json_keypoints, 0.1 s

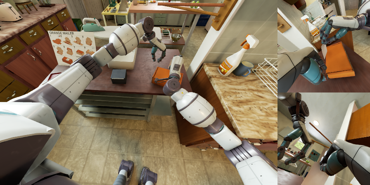R 806 -54 206, 90 -6 -44, 43 -7 90, 0, tips 21 47 153, 30 60 154, 6 60 154. L 843 85 163, -3 3 -100, -25 97 4, 12, tips 21 -42 153, 30 -74 154, 6 -75 154. Base. Head 18 55. Camera 178 22 625, 55 18 -82, 31 -95 0
{"right": {"points": [697.8, -47.0, 258.6, 801.2, -53.5, 197.3, 809.8, -54.9, 215.3], "thumb": [20.6, 46.5, 153.1], "index": [30.1, 59.9, 154.1], "middle": [6.3, 60.0, 153.9]}, "left": {"points": [846.9, 81.3, 283.1, 838.7, 100.8, 163.9, 846.9, 69.6, 162.6], "thumb": [21.1, -41.7, 153.2], "index": [30.2, -74.0, 154.2], "middle": [6.1, -74.8, 154.4]}, "base": [0.0, 0.0, 0.000], "head": [0.316, 0.959]}

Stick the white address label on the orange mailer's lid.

{"right": {"points": [706.7, -48.5, 258.4, 810.1, -55.1, 197.1, 818.8, -56.4, 215.1], "thumb": [22.0, 52.2, 151.6], "index": [29.5, 56.8, 153.0], "middle": [6.3, 59.8, 153.9]}, "left": {"points": [846.9, 81.5, 283.0, 838.7, 100.9, 163.8, 846.9, 69.7, 162.5], "thumb": [20.8, -41.1, 152.9], "index": [30.2, -73.9, 154.2], "middle": [6.1, -74.9, 154.3]}, "base": [-0.1, 0.0, 0.000]}
